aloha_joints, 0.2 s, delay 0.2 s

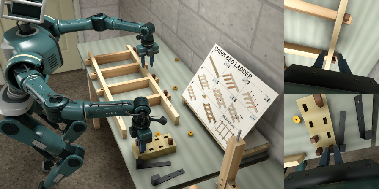R joints 96 61 -97 61 93 -90 -15, 517 -513 74, 0 0 -100, 25 -97 0, 14. L joints 96 3 -90 42 93 -94 -37, 605 54 112, 0 0 -100, 97 25 0, 39. Torso joints 270. Base. Camera 436 -1335 964, 8 79 -60, 99 -10 0
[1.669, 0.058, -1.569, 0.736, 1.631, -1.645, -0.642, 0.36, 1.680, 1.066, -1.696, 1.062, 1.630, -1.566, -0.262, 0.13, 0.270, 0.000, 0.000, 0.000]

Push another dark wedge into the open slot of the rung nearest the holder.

[1.669, 0.059, -1.569, 0.737, 1.631, -1.645, -0.642, 0.36, 1.760, 1.059, -1.662, 1.057, 1.613, -1.676, -0.258, 0.00, 0.270, 0.000, 0.000, 0.000]
